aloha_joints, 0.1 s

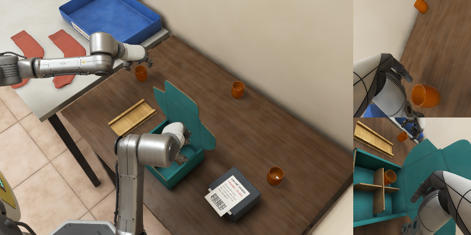R joints 13 16 -22 128 17 -91 -20, 553 -166 154, 27 -21 -94, 63 78 0, 30, tips 13 18 135, 17 83 136, 7 47 80, -11 44 71. L joints 31 38 -41 94 21 -61 14, 711 271 74, 16 30 -94, -87 49 0, 46, tips 11 -7 134, 16 -93 136, 7 -47 80, -11 -44 71. Torso joints 812. Base. Camera 258 -559 1022, 34 47 -82, 74 -67 -7
[0.542, 0.666, -0.720, 1.637, 0.364, -1.059, 0.243, 0.44, 0.011, -0.007, 0.134, 0.016, -0.093, 0.136, 0.007, -0.047, 0.080, -0.011, -0.044, 0.071, 0.234, 0.280, -0.376, 2.241, 0.299, -1.583, -0.353, 0.29, 0.013, 0.018, 0.135, 0.017, 0.083, 0.136, 0.007, 0.047, 0.080, -0.011, 0.044, 0.071, 0.812, 0.000, 0.000, 0.000]

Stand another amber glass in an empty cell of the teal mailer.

[0.530, 0.652, -0.726, 1.609, 0.345, -1.028, 0.242, 0.31, 0.014, -0.017, 0.134, 0.016, -0.083, 0.136, 0.007, -0.047, 0.080, -0.011, -0.044, 0.071, 0.197, 0.340, -0.281, 2.260, 0.357, -1.572, -0.368, 0.43, 0.011, 0.007, 0.134, 0.016, 0.094, 0.136, 0.006, 0.047, 0.080, -0.011, 0.044, 0.071, 0.812, 0.000, 0.000, 0.000]
